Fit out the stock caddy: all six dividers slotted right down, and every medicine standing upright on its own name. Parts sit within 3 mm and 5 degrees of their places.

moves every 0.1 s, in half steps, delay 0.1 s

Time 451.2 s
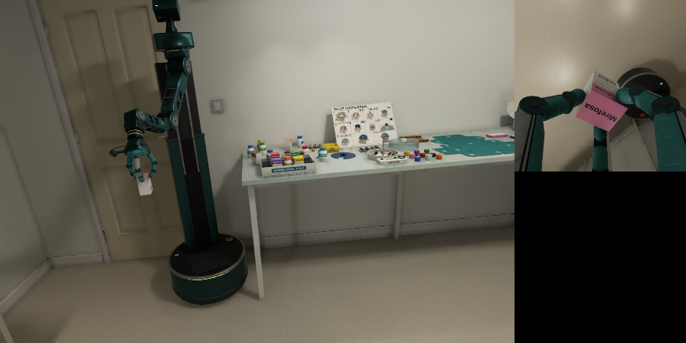C519 R380593538500600500477500597046t500470652i527516652m472516652e384549619

Ri485496495m516497495 B496500587
Ri485496495m516497495 B496500587
Ri485496495m516497495 B497500588
Ri485496495m516497495 B497500588
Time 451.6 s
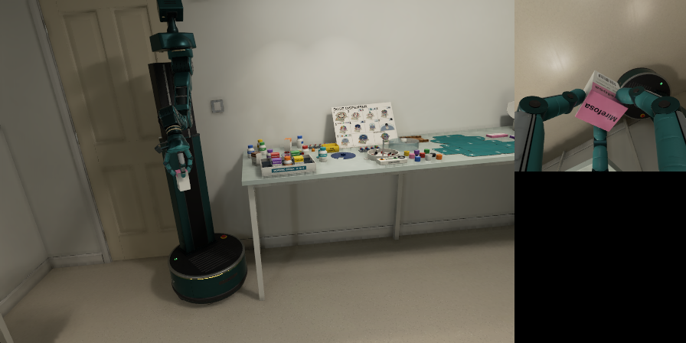C519 R419592543500600500453500588046t500470652i527516652m472516652e403549622

Ri485496495m516497495 B496500588
Ri485496495m516497495 B496500587
Ri485496495m516497495 B496500587
Ri485496495m516497495 B496500586
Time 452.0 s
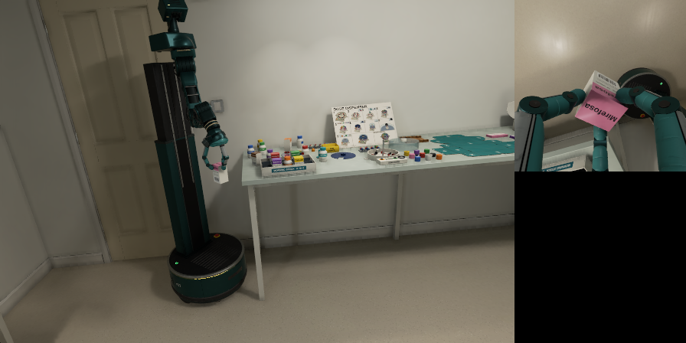C519 R457592557500600500431500573046t500470652i527516652m472516652e420549630

Ri485496495m516497495 B496500584
Ri485496495m516497494 B497500583
Ri485496495m516497494 B497500581
Ri485496495m515497495 B496500578
